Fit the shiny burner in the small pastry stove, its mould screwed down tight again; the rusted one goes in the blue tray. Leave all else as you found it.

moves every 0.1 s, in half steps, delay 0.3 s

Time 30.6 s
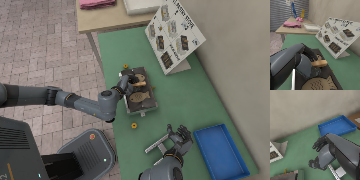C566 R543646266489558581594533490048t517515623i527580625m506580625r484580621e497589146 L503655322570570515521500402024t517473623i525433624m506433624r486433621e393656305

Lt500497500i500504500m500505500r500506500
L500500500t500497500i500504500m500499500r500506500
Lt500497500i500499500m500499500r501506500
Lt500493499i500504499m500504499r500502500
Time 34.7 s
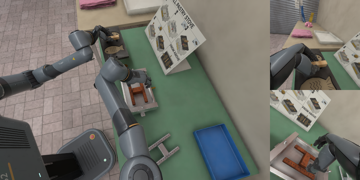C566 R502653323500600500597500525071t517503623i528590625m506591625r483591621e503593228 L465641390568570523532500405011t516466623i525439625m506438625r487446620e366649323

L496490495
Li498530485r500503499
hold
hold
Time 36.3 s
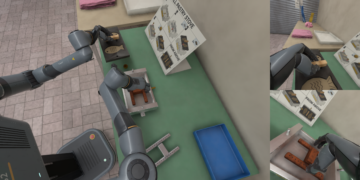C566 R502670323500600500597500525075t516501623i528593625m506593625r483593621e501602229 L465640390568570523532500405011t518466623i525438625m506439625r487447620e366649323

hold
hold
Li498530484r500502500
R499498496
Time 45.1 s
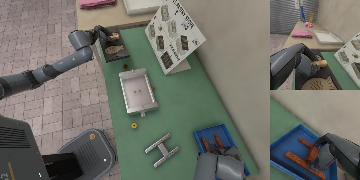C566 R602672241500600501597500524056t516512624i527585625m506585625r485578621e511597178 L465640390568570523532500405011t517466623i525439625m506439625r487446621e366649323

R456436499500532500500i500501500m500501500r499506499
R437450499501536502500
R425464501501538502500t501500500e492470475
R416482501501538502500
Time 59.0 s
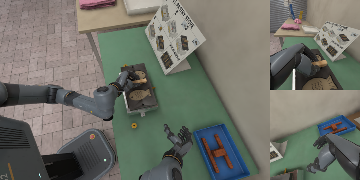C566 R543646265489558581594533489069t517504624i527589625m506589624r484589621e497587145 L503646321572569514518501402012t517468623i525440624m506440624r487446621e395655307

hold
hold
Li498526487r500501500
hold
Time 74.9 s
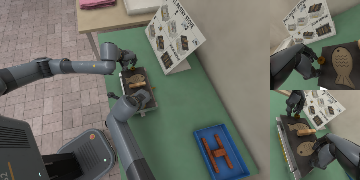C566 R503659298500600500567500575032t519523623i526572624m506572624r485575622e513594190 L490660352500600499433500426034t516478623i526428624m506428624r485428621e387638334

R550502492m500492498e499496492 L550500492i499507499m500502500
R544500534i499492500m500498500e503502535 L546498532i500502500m500507499e536476501
R511500547i500497500m500501500 L510498545m500503500
R473498540m500502501 L471500541i500499500m500501500
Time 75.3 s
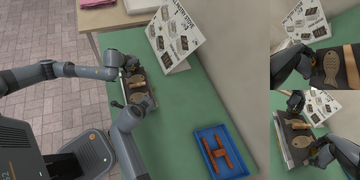C566 R511659290500600500567500574035t517522623i526576625m506572624r485572621e513592183 L499659345500600500433500426036t517478623i526428624m506424625r485428621e397637332

R459500536i500501500 L459502536i500499500
R460498540 L462498539m500499500
R454498515t506507500 L452502515t494494499
R450502476t504507500e500498481 L445504480t496492499
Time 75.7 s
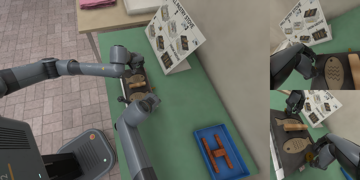C566 R513659296499600500567501574038t512517623i526571625m506572625r485572621e513593191 L501659351500600499432500427036t522481624i526429624m506429624r485428621e395635334

R482500451t501502500 L480500456t499497500
R523496448t499500500 L527494452t501500500
R543502451 L549496451
R547504456t499499500m500492498 L552498452i499506499
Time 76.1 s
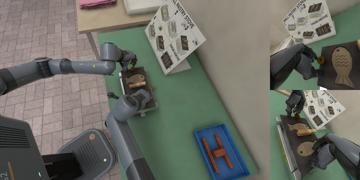C566 R503659298500600500567500574033t519523624i526572625m506572625r485575621e513594190 L490660352500600499433500426034t515478623i526428624m506428625r485428621e386638334

R550502492m500492498 L550498492i499508500
R543500535i499493499m500498499e504496539 L546498533i500502500m500507499
R509498548e504498545 L510498545
R473500540i500499500 L471502541i500499500m500501500e470496518
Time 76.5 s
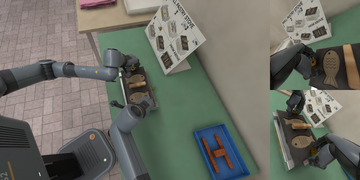C566 R511659290500600500567500574036t517522623i526576625m506572625r485572621e513592183 L499659345500600500433500426036t517478623i526427624m506424625r485427621e397637331

R462500537 L460500538
R462498539i500501500 L460498540m500499500
R454498513t506508500m500501501 L450502516t494495500
R448502477t504508500 L447504479t495492499
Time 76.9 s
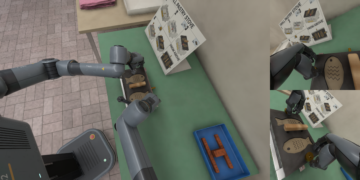C566 R513659296499600500567501574038t512516623i526571625m506571624r485572621e513593191 L501659351500600499432500427036t522481624i526429625m506429625r485428621e395635334

R481502454t501502500 L482500455t499497500
R523498448t499499500 L526494450t501500500
R542502449e497482453 L547496451
R549504455m500492498 L552498452
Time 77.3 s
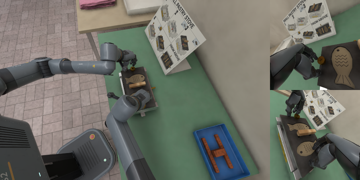C566 R503659298500600500567500574033t518523624i526572625m506572625r485575621e513594190 L490660352501600499433500426034t515478623i526428625m506428625r485428621e386638334

R550502492i500496500m500492498 L550498492i499508499
R544502534i499493499m500498499 L546498532i500502500m500507499
R511498547i500497500 L513498546m500503500
R473500540m500501500 L471504541i500499500m500501500
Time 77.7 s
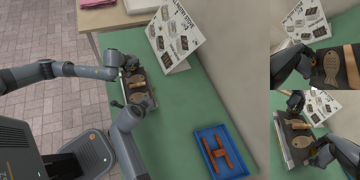C566 R511659290500600500567500575036t517522624i526576625m506572625r485572621e513591183 L499659345500600500433500426037t517478624i526427625m506424625r485427621e396636331

R462498537i500501500 L459502536m500499500
R462496539 L463498541
R470498518t506508500e501498516 L469500520t494494499e473504515
R479502486t504508499 L475504489t496491499e477510507
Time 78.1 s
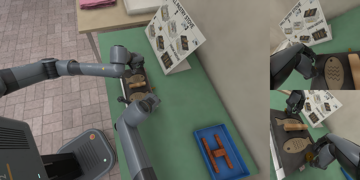C566 R513659296499600500567501574038t512516624i526571625m506571624r485572621e513594191 L501659351500600499432500427036t522481624i526428625m506429625r485427621e395635333

R497502465500500500500t501502499 L498502467t499497500e497508497
R516498464t499499500 L520492464t501500500
R516500478 L518498477
R508500493 L508502493
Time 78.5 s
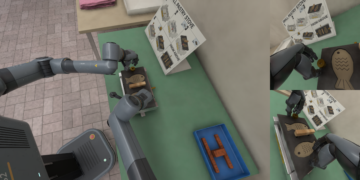C566 R506659299500600500567500574032t518523623i526572624m506572624r485572621e513593191 L494660354500600499433500426033t516478623i526428625m506428625r485428621e390636334

hold
R499500503 L497500503
R497498503 L494498502
R488498510 L488498510
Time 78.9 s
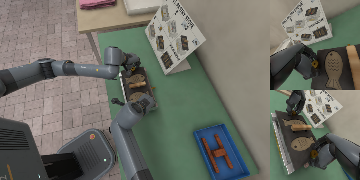C566 R509659294500600500567500574034t517521624i526572624m506572624r485572621e513592188 L497659349500600500433500426034t517478623i526428625m506428625r485428621e393636333

R477500520 L479500519
R466500513 L466502511
R465500496 L465502496
R493500479 L493498479
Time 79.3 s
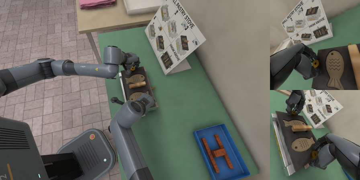C566 R507659296500600500567500574034t517521624i526572624m506572624r485572621e513593190 L496659351500600500433500426034t517478623i526428625m506428625r485428621e390636334

R523500467m500499500 L527498466
R539502456498502501500m500496500r500495499 L545498456
R542502455m500493499 L548498453i499506499
R548502493i500498500m500493499e500488494 L548498493i499508499
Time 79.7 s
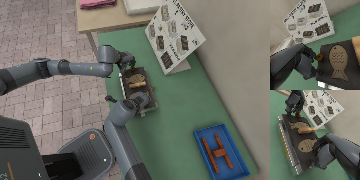C566 R503659296500600501567499575036t517521624i526572624m506575625r485577622e513594190 L491659351500600500433500426035t517478623i526426625m506428625r485428621e387637334

R545502536i499493500m500498499 L544498534i500502500m500506499
R511500547m500501500 L511500547
R474500536i500499500 L474502538i500499500m500501500e471494514
R461498536 L461502536i500499500
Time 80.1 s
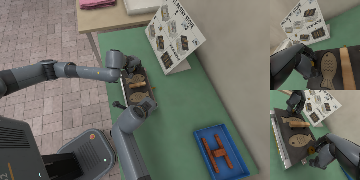C566 R514659292500600500567500574034t517521624i526573625m506571625r485572621e513592187 L502659346500600500433500426034t517478623i526429624m506427625r485428621e398636332

R460498540t507506500i500501500 L461500542502498499500t495498500
R454500515t507509500 L449502518t493494499
R448504475500500500500t504507499 L447504479t495492499
R482502451t500501500 L482500455t499498500
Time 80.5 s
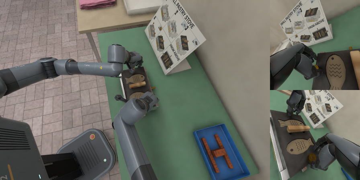C566 R511659298500600499568501574040t512515624i526571625m506572625r485572621e513593192 L500659352500600500432500427039t522484624i526429624m506428625r485428621e395635334

R525496448t498499500e500488454 L526494450t501500500
R544502448e499480450 L547496451t502501500
R547504456498502501500m500493498 L552500452498504501500
R549502495m500493498 L550500492i499507499
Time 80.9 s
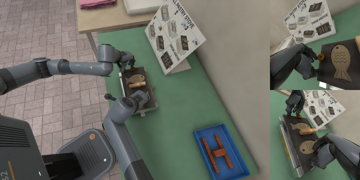C566 R503659296500600501566499575034t518523623i526572625m506575625r485576621e513593189 L491659351501600500434501425034t515478623i526426625m506428625r485428621e388637333

R543500537i499493499m500498500 L544498534i500502500
R511498547i500497499 L511498547500500500500e504482511
R472500538 L471502541e471494515
R462500537t502501500i500501500m500501500 L459502536e463500514
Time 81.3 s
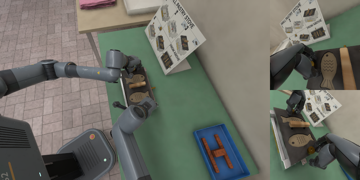C566 R514659292500600500567500574034t517522624i526573625m506571624r485572621e513592186 L502659346500600500433500426034t517479623i526428624m506427625r485428621e398635332

R460498540t507504500 L459502542502498499500
R452500515t507508500 L450502520t494494500
R448504477t504507499 L447504479t496492500
R482502451t500502500e501492458 L481500454t499497500
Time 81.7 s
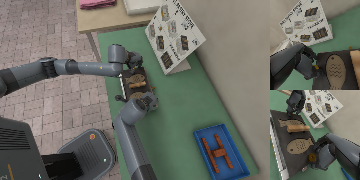C566 R510659298500600500567500574040t513515624i526572624m506572625r485572621e513594194 L499659353500600500432500426040t520485624i526428625m506428625r485428621e392635335

R523496448t499500500e501482456 L528494449t501500500
R543500451t498499500 L548496453
R547504456t499499500m500493498 L552500452498504501500
R549502495m500492498 L550500492i499507499
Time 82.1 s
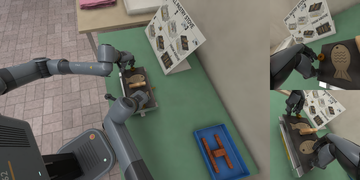C566 R503659296501600500567499575035t518523623i526572624m506576625r485576621e513593189 L491659351500600500434501425034t515477624i526426625m506428625r485428621e388637334

R544500534i499493499m500497499 L548498531
R513498546i500497500m500500501 L511498547i500501500
R473500540m500501501 L471502541i500499500e469496516
R460498538 L460502538e461498517
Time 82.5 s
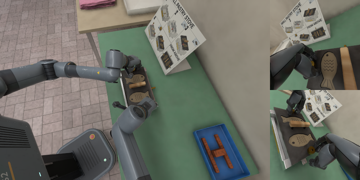C566 R514659292500600500567500574034t517522623i526573625m506571624r485572621e513592186 L502659346500600500433500426034t517478624i526429625m506427625r485428621e399635332

R463496541t506505500 L461502544502498499500e467496515
R469496520t508509500 L464502524t492496499
R477502486t505509500 L472504492500498500500t493491498
R495502466t501502500 L497502470t498496499
